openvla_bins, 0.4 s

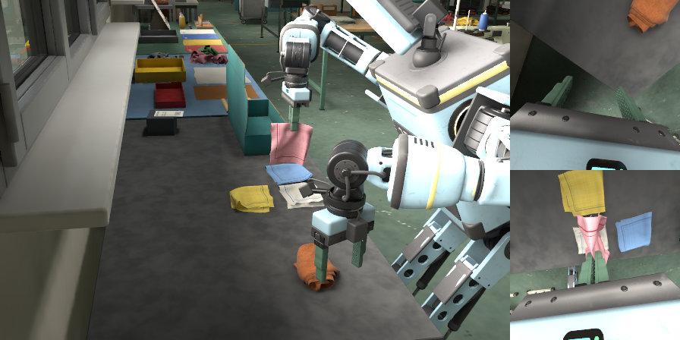R 112 -128 1524, -3 92 39, -25 -39 89, 3. L 158 182 976, -1 92 39, 83 -21 52, 80. Base. Camera 710, 2 -92 -40

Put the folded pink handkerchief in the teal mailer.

129 124 136 128 138 131 0 128 128 128 128 128 128 185 128 128 128
